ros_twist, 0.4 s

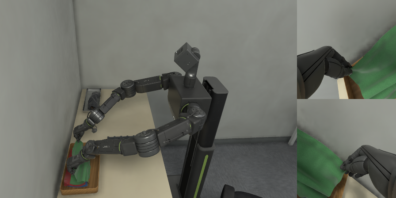R 681 8 122, 9 2 -100, 100 0 9, 0, tips 12 43 103, 19 41 105, 2 38 106, -11 38 102, -23 39 92. L 681 226 121, 10 -5 -99, -100 0 -10, 0, tips 13 -35 105, 18 -42 105, 3 -37 105, -11 -38 102, -23 -40 92. Base. Camera 479 1065 1069, -16 -84 -52, -99 14 7

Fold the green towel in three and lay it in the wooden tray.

right_twist: {linear: {x: -0.060, y: 0.001, z: 0.026}, angular: {x: 0.00, y: 0.00, z: 0.00}}
right_gripper: {position: 0.000}
right_thumb: {thumb_x: 0.000, thumb_y: 0.000, thumb_z: 0.000}
right_index: {index_x: 0.000, index_y: 0.000, index_z: 0.000}
right_middle: {middle_x: 0.000, middle_y: 0.000, middle_z: 0.000}
right_ring: {ring_x: 0.000, ring_y: 0.000, ring_z: 0.000}
right_little: {little_x: 0.000, little_y: 0.000, little_z: 0.000}
left_twist: {linear: {x: -0.061, y: -0.002, z: 0.028}, angular: {x: 0.00, y: 0.00, z: 0.00}}
left_gripper: {position: 0.000}
left_thumb: {thumb_x: 0.000, thumb_y: 0.000, thumb_z: 0.000}
left_index: {index_x: 0.000, index_y: 0.000, index_z: 0.000}
left_middle: {middle_x: 0.000, middle_y: 0.000, middle_z: 0.000}
left_ring: {ring_x: 0.000, ring_y: 0.000, ring_z: 0.000}
left_little: {little_x: 0.000, little_y: 0.000, little_z: 0.000}
cmd_vel: {linear: {x: 0.000, y: 0.000}, angular: {z: 0.000}}
